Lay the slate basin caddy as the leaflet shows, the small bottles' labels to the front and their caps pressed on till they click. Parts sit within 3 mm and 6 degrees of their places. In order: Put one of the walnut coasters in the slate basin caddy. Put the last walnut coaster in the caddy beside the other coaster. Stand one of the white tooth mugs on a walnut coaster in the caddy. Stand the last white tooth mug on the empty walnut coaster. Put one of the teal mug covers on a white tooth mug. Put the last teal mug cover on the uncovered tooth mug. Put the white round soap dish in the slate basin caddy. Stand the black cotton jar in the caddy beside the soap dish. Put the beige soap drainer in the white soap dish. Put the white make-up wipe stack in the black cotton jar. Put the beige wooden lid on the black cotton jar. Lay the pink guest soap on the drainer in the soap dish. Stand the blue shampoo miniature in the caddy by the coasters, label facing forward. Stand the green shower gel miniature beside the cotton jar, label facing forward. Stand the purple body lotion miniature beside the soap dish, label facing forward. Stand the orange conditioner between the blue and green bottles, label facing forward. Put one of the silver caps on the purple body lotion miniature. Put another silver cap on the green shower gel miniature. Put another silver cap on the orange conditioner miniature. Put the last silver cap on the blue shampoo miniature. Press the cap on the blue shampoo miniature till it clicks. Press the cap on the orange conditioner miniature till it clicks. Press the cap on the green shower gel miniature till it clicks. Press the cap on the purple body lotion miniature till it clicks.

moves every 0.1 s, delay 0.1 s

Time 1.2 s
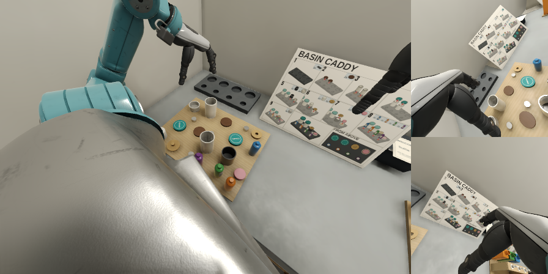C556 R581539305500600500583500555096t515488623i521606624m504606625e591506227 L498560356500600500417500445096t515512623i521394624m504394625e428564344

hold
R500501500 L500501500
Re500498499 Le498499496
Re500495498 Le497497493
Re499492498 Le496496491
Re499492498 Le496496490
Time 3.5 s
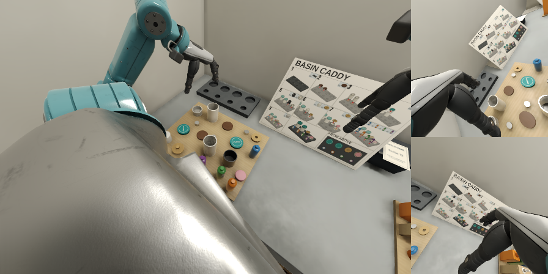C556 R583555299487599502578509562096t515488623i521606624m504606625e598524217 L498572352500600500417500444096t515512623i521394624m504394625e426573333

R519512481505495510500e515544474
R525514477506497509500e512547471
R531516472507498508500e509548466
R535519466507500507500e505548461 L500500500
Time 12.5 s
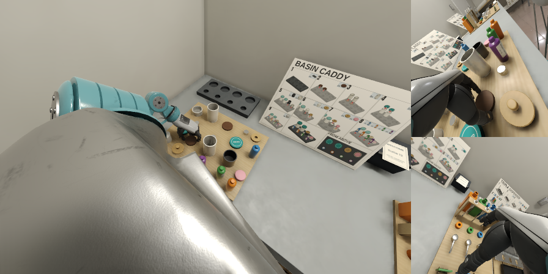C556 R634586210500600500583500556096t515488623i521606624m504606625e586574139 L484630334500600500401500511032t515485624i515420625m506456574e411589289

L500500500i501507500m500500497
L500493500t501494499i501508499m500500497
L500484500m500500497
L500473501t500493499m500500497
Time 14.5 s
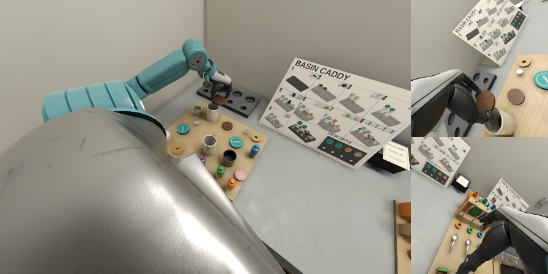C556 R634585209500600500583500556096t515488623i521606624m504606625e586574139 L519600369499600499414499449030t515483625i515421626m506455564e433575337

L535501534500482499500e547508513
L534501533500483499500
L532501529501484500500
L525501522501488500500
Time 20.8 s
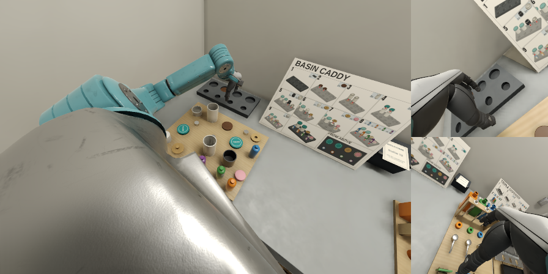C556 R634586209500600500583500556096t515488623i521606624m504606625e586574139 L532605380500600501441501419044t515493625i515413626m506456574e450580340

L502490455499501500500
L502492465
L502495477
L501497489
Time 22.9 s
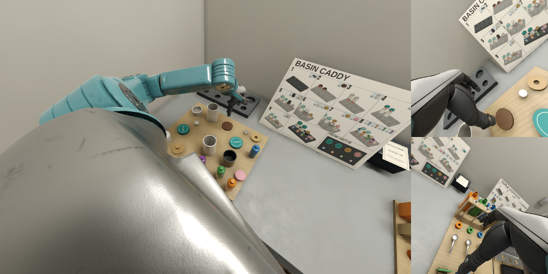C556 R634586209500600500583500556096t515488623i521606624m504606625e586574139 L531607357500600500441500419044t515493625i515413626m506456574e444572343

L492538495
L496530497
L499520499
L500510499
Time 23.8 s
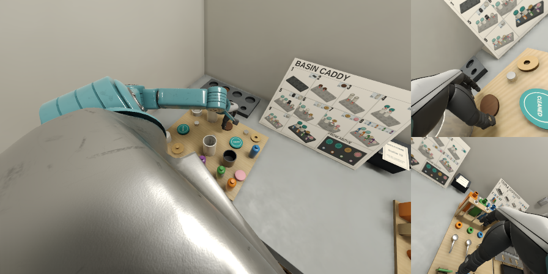C556 R634586209500600500583500556096t515488623i521606624m504606625e586574139 L528625355500600500441500420044t515493625i515413626m506456574e439577339

L499510500499499500500
L499512500
L499511500i500501500
L500508500t500498500i500504500
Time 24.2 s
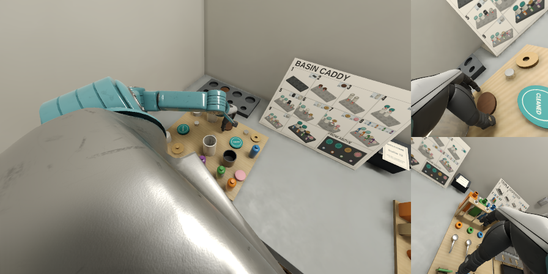C556 R634586209500600500583500556096t515488623i521606624m504606625e586574139 L528629355500600499441500419044t515493625i515413626m506456574e439578338

L500505500
L500503500i500504500
Lt500498500i500504500
L500502500500500501500i500504500
Lt500498500i500504500
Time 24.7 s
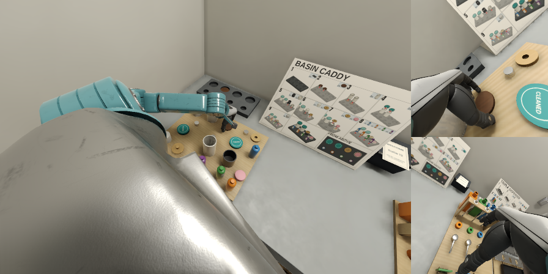C556 R634586209500600500583500556096t515488623i521606624m504606625e586574139 L528630355501600500441500419041t515492625i515416626m506456574e439579337

Lt500497500i500505500
hold
hold
Lt500497500i500505500
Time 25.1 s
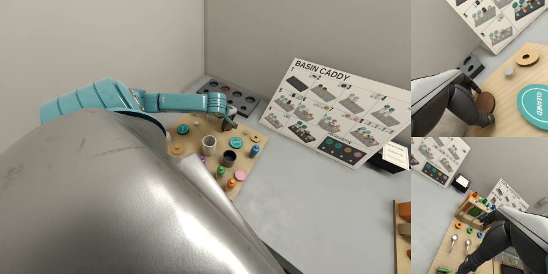C556 R634586209500600500583500556096t515488623i521606624m504606625e586574139 L528630356500600500441500419037t515490625i515419626m506456574e439579337

hold
Lt500497500i500505500
L499502499t500496500i500505500
Li500506500
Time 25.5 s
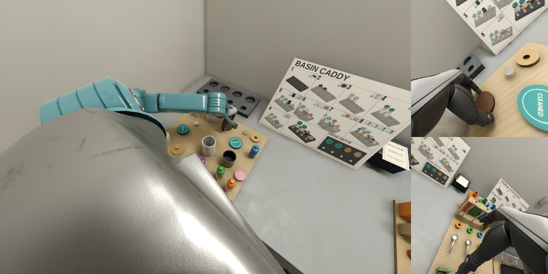C556 R634586209500600500583500556096t515488623i521606624m504606625e586574139 L528630356500600500441500419034t515488625i515421626m506456574e439579337

Lt500500499i500502500
Lt500496499i501506499m500500499
Lt500494499i501507499m500500497
hold
Lt501493500i501508499m500500497
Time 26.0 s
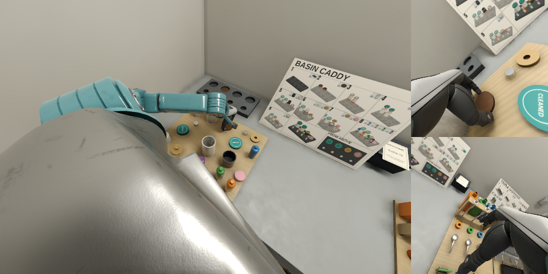C556 R634586209500600500583500556096t515488623i521606624m504606625e586574139 L528630355500600500441500419032t515487624i515423625m506456573e439579337

Lm500500497
Lm500500497
L499500500m500500497
L499493500
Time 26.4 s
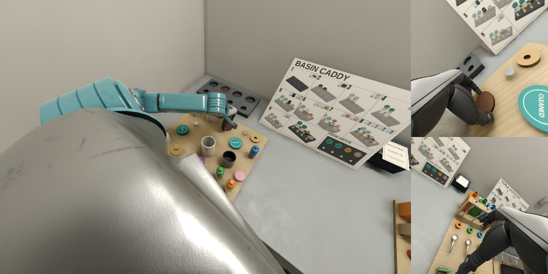C556 R634586209500600500583500556096t515488623i521606624m504606625e586574139 L528630355500600500441500419031t515486624i515423625m506456569e439579337

L500483500t500493499m500500497
L501471501
L500464502e501483512
L499462505
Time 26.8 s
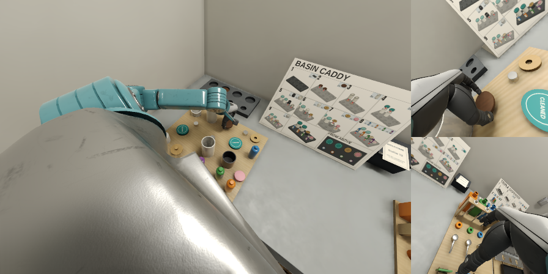C556 R634586209500600500583500556096t515488623i521606624m504606625e586574139 L528623355500600500441500419031t515486624i515424625m506456566e439577339

L498463510
L497465518500499500500
L495469527500497500500
L493478538500495500500
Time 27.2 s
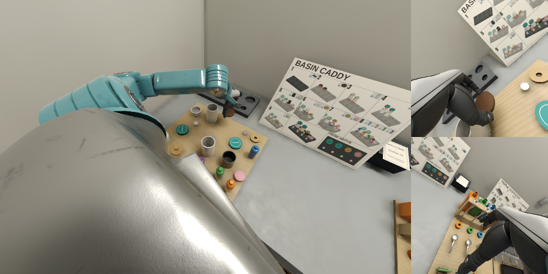C556 R634585209500600500583500556096t515488623i521606624m504606625e586574139 L527608360500600500442500419031t515486624i515424625m506456565e439568343

L492486546500494500500
L491494551500493500500
L491500552500493500500
L491505551500494500500
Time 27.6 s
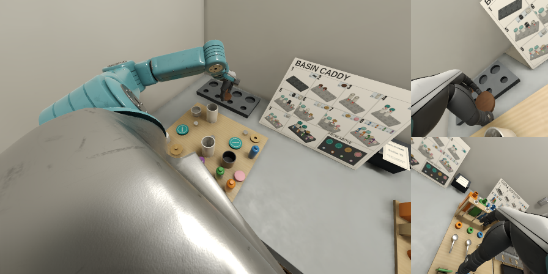C556 R634585209500600500583500556096t515488623i521606624m504606625e586574139 L523601378500600499449499414031t515486624i515424625m506456565e439563346

L491507551500494500500
L491510551501493500500
L492513551501494500500
L492516550501494500500
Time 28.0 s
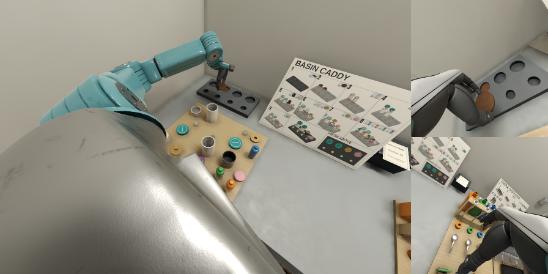C556 R634585209500600500583500556096t515488623i521606624m504606625e586574139 L520603400500600499457499410031t515486624i515424625m506456565e444565347

L492518549501494500500
L492520548501495500500
L492522547501495501500
L493525543501494501500
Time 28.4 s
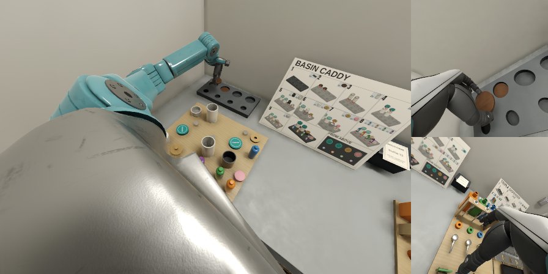C556 R634585209500600500583500556096t515488623i521606624m504606625e586574139 L516610421500600498465498406031t515486624i515423625m506456565e455568348

L495527536501494501500
L497525522
L499520509
L500511502
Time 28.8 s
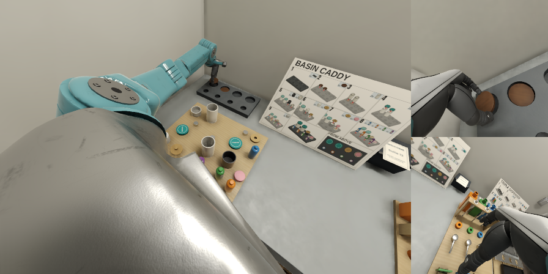C556 R634585209500600500583500556096t515488623i521606624m504606625e586574139 L513621435500600498471498404031t515486624i515424625m506456565e472566350

L500504501
L500501500501500500500
hold
hold
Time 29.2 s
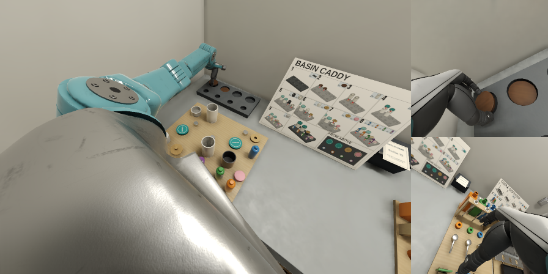C556 R634585209500600500583500556096t515488623i521606624m504606625e586574139 L513624436500600499471499404031t515486624i515424625m506456565e473566349

hold
hold
Le505502498
hold
L501501500e506504498
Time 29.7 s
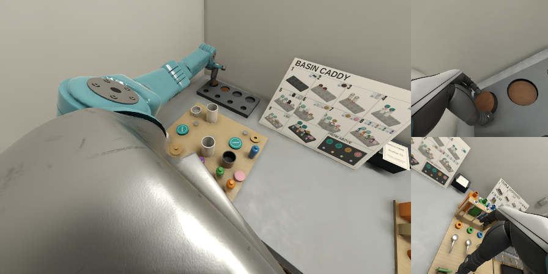C556 R634585209500600500583500556096t515488623i521606624m504606625e586574139 L513624436500600499472499404031t515486624i515424625m506456565e474567349

Le504504499
hold
hold
hold
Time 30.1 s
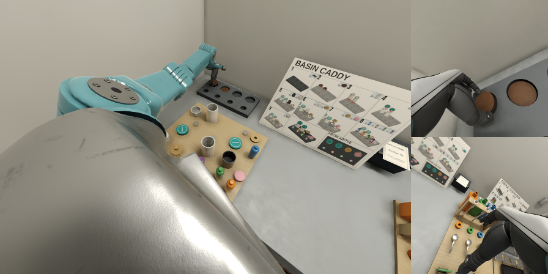C556 R634585209500600500583500556096t515488623i521606624m504606625e586574139 L513624436500600499471499404031t515486624i515424625m506456565e475568348

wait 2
L500501500
L500502501500499500500
L501504501501499499500
L501504500
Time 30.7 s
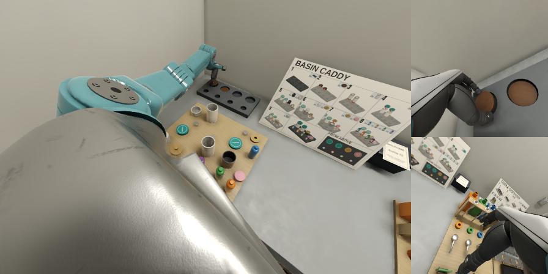C556 R634585209500600500583500556096t515488623i521606624m504606625e586574139 L514624436500600499472499404031t515486624i515424625m506456565e476568348

hold
hold
hold
L501500501
hold
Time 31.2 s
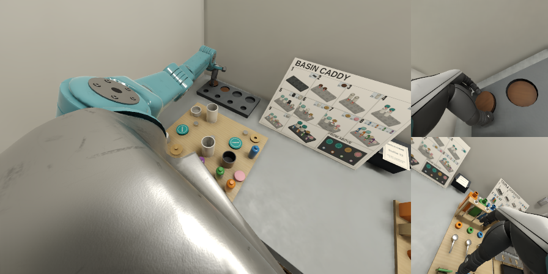C556 R634585209500600500583500556096t515488623i521606624m504606625e586574139 L514625436500600500472500404031t515486624i515424625m506456565e476569348

hold
Lt500495500i500505500m500499499
Lt500498500i500502500m500500499
Lt500501500i500499500m500501500
Lt500501500i500499500m500501501
Lt500502500i500498500
Lt500503500i500498500
Lt500506500i500493500m500500501
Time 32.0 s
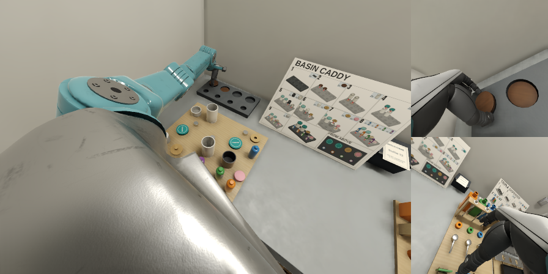C556 R634585209500600500583500556096t515488623i521606624m504606625e586574139 L514625436500600500472500404034t515488624i515422626m506457565e476568348

Lt500504500m500500505
Lt500502500m500500506
Lm500500506
Lm500500504
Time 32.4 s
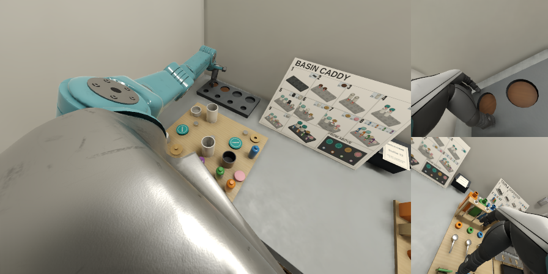C556 R634585209500600500583500556096t515488623i521606624m504606625e586574139 L514625436500600500472500404041t515492624i515416626m506457568e476568348

L500499500m500500503
hold
hold
L500498500
